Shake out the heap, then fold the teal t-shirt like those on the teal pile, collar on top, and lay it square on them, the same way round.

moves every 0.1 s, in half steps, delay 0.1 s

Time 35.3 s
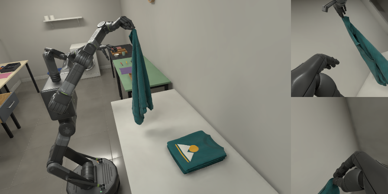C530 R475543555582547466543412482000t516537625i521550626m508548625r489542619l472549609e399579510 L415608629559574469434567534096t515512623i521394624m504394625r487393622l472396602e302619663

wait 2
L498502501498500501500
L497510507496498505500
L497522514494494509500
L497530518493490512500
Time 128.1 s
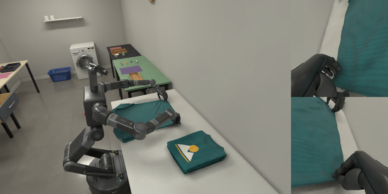C530 R548748557521598507528487595000t513548622i524548625m504546625r487547622l472550610e476700477 L528751662517598512426505567052t514487624i521419625m504420625r487419621l472417609e427699669

L498508497
hold
Lt501500500
hold
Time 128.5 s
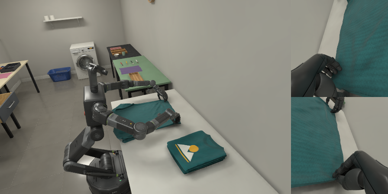C530 R548748557521598507528487595000t513548622i524548625m504546625r487547622l472550610e476700477 L528752661517598512426505567052t514487624i521419625m504420625r487419621l472417609e428700669

hold
L497502499t501495500i500505500m500505500r500505500l500505500
L497504499
Li500505500m500505500r500505500
Lt501495500i500505500m500505500r500505500l500505500
Li500505500m500505500r500505500
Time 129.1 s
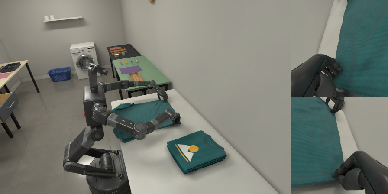C530 R548748557521598507528487595000t513548622i524548625m504546625r487547622l472550610e476700477 L528752661517598512426504567047t514486624i521423626m504425625r487424621l472422609e428700669

Lt501495500i500505500m500505500r500505500l500505500
Lt501495500i500506500m500505500r500505500l500505500
Lt501495500i500506500m500505500r500505500l500505500
Lt501495500i500506500m500505500r500505500l501505500
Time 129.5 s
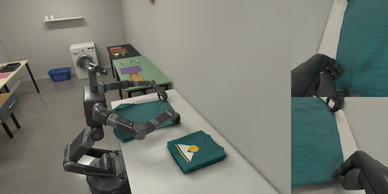C530 R548748557521598507528487595000t513548622i524548625m504546625r487547622l472550610e476700477 L529752661517598512426505567039t514483624i521428626m504431625r487430621l472428609e428700668

Lt501495500i500506500m500505500r500504500l501505500
Lt501494500i500507500m500505500r500505500l500506500
Lt501494500i500507500m500505500r500505500l500505500
Lt500495500i500508499m500505500r500505500l500505500
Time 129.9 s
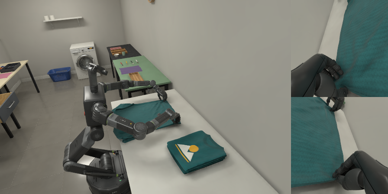C530 R548748557521598507528487595000t513548622i524548625m504546625r487547622l472550610e476700477 L529752661517598511426505567028t515478624i521433626m504437625r487436621l473434609e428700668

Lt500495500i500508499m500505500r500505500l500506500
Lt500495500i500508499m500506500r500505500l500506500
Lt500494500m500506500r500505500l500506500
Lt500494500i500506500m500506500r500505500l500506500
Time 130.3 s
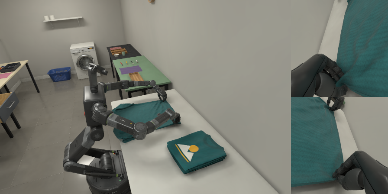C530 R548748557521598507528487595000t513548622i524548625m504546625r487547622l472550610e476700477 L529752661517598511426505567015t515472625i521441626m504443626r487442621l472441609e428700668

Lt500494500i500506500m500506500r500505500l500506500
Lt500494500i500506500m500506500r500505500l500506500
Lt500493500i500508499r500505500
Lt500492499i500503499m500504499r500505500
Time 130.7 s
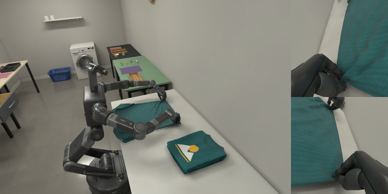C530 R548748557521598507528487595000t513548622i524548625m504546625r487547622l472550610e476700477 L529752661517598511426505567004t515467625i521446627m504450626r487448622l472449610e428700668

hold
Lt500489497i500507498m501505497
Lt501483494i499511496m501507496
L497504502t502477492i499513495m501509496
R502498503501500497500 L498498504499498498500
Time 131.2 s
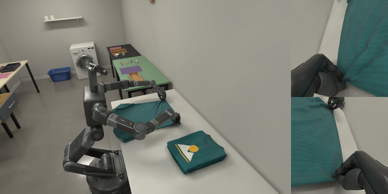C530 R548748557521598507528487595000t513548622i524548625m504546625r487547622l472550610e476700477 L529752661517598511426505567002t515466625i521449626m504450627r487453622l472451610e428700668

R504498507 L498492508500496496500
R509498511502500496500 L499482510496490491500
R514496515501500494500 L502476511497488488500t501480494i498511496m502507496
R516496518 L504482514498492489500t501486496i499509497m501506497
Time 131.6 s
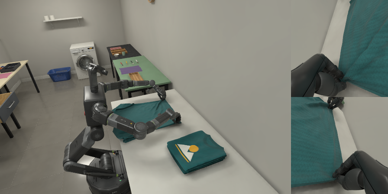C530 R550748558523597508528486595000t513548622i524548625m504546625r487547622l472550610e477700478 L529750663520597511423509563001t515466625i522449626m503450627r487453622l472451610e426700670

R520496520501500497500 L505492516498496494500t501488496i499508497
R522498519 L506498517t501487496
R521500522 L506498517
R521498522 L506496517
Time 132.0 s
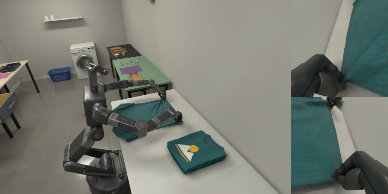C530 R554748562524597508528485595000t513548622i524548625m504546625r487547622l472550610e479701484 L531749666524597510422513561002t515467626i521450625m503450627r487453622l472451610e425700671

R520498520 L506496517
R520496520 L506496517
R520498523 L506496520
R520498523 L506496520
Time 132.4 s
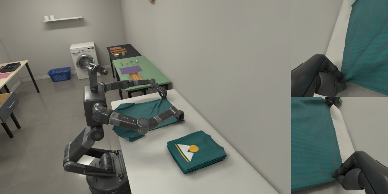C530 R559748567524597508528485595000t513548622i524548625m504546625r487547622l472550610e480701492 L533749670524597510422513561002t515467626i521450625m503450627r487453622l472451610e428700669

R518500521 L505498518
R515498516 L503498515
R509498511 L501498509
R503498505
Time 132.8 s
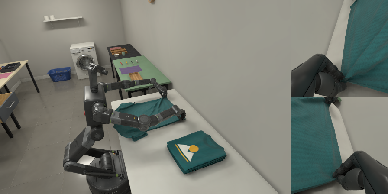C530 R563749571524597508528485595000t513548622i524548625m504546625r487547622l472550610e482701500 L534749673524597510422513561002t515467626i521450625m503450627r487453622l472451610e431698665

hold
L496496498
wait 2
R496494500 L496494498
R495486503 L497488495
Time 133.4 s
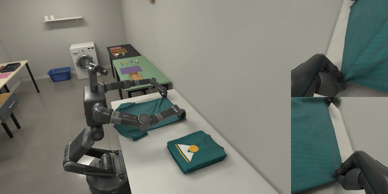C530 R563749571524597508528485595000t513548622i524548625m504546625r487547622l472550610e482701502 L534749674524597510422513561002t515467626i521450625m503450627r487453622l472451610e431698665

R494476509 L498478489
R491470515 L499470484
R490468521 L501466480
R488470522e505480511 L502468477
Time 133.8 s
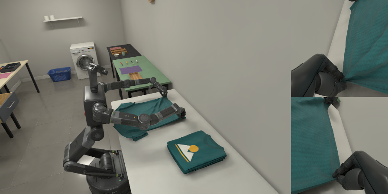C530 R562745573525597508528485595000t513548622i524548625m504546625r487547622l472550610e482699501 L534746672524597510422513561002t515467626i521450625m503450627r487453622l472451610e431697666

R487472525e505480511 L503470472
R488472526 L505474471
R488476529 L506476468e507486496
R489476531 L507478467e510484494
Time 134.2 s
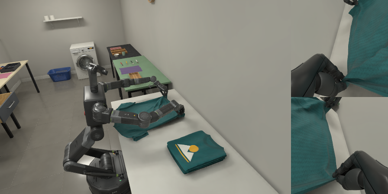C530 R560740578524597508528485595000t513548622i524548625m504546625r487547622l472550610e483696503 L535740667524597511422512561002t515467626i521450625m503450627r487453622l472451610e431695667

R489482531 L509480466
R486488533 L508486464
R486492533 L510490463
R486496533 L508496464
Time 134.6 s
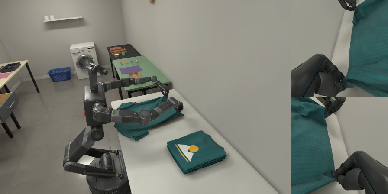C530 R559737585524597508528485595000t513548622i524548625m504546625r487547622l472550610e484694506 L538737661524597510422513561002t515467626i521450625m503450627r487453622l472451610e432693666

R487500535 L510500463
R487502535 L510504463
R488506534 L510506463
R487508535 L508508464
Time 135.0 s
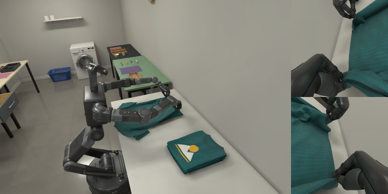C530 R556737592524597508528485595000t513548622i524548625m504546625r487547622l472550610e484694511 L540737654524597510422513561002t515467626i521450625m503450627r487453622l472451610e434693663

R487512532 L508510464
R486514530 L507514467
R487518528 L507518470
R488520526 L505522471
